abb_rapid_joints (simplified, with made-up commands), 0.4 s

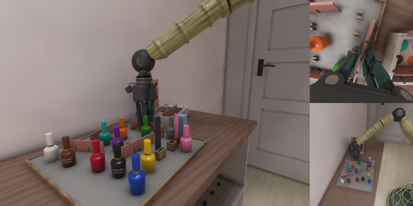R joints 139 41 16 97 -53 -57 37, 752 -439 48, 0 0 -100, -28 -96 0, 20. Torso joints 478. Camera 433 110 256, 44 -87 -21, -90 -44 -3
MoveAbsJ [139.5,41.2,16.4,97.2,-52.6,-56.6,36.5], v10, fine, tool0;
g_MoveTo 20.0;
Set_torso [478.3];

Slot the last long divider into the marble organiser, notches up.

MoveAbsJ [139.4,41.2,16.3,97.3,-52.7,-56.4,36.5], v10, fine, tool0;
g_MoveTo 0.0;
